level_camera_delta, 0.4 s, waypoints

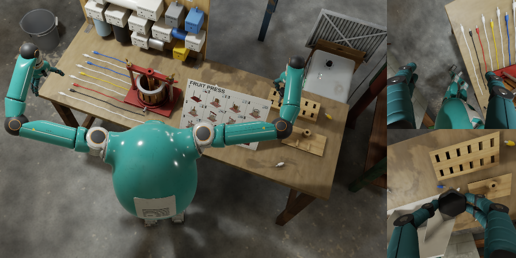R 482 1533 957, 1 100 -1, 85 -1 -53, 44, tips 0 -31 145, 12 31 147, -12 30 146. L -635 1456 940, 0 100 1, 72 -1 70, 126, tips 0 75 145, 12 -74 147, -12 -74 147. Base. Camera 1771, 2 90 44, 100 -3 0

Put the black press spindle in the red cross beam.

R409478542500453501485t500529489i500475493m500476493 L500500500 B500500500
